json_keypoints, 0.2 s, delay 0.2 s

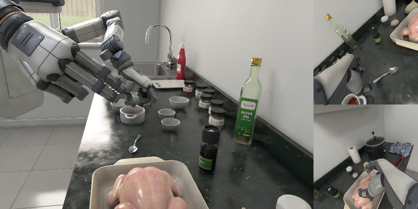R 557 -290 285, 50 56 -66, 74 -68 -1, 59, tips 14 10 124, 24 83 126, 7 83 125, -10 40 66, -21 39 59. L 488 65 104, 1 -13 -99, -100 -10 0, 13, tips 18 -27 106, 17 -67 107, 6 -44 74, -10 -40 66, -22 -39 60. Camera 731 -617 388, -25 91 -35, 96 27 3
{"right": {"points": [496.2, -357.1, 364.4, 527.7, -263.8, 285.4, 585.5, -316.9, 284.8], "thumb": [14.5, 9.8, 124.1], "index": [23.8, 83.3, 125.5], "middle": [6.7, 83.5, 125.1], "ring": [-9.7, 40.2, 65.8], "little": [-21.5, 39.1, 59.3]}, "left": {"points": [486.4, 80.9, 223.2, 470.9, 63.3, 104.3, 504.1, 66.5, 104.2], "thumb": [17.7, -26.9, 106.1], "index": [17.3, -66.8, 107.3], "middle": [5.8, -43.8, 73.9], "ring": [-9.9, -40.0, 65.7], "little": [-21.6, -39.1, 59.6]}}

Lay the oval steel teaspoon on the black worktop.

{"done": true}
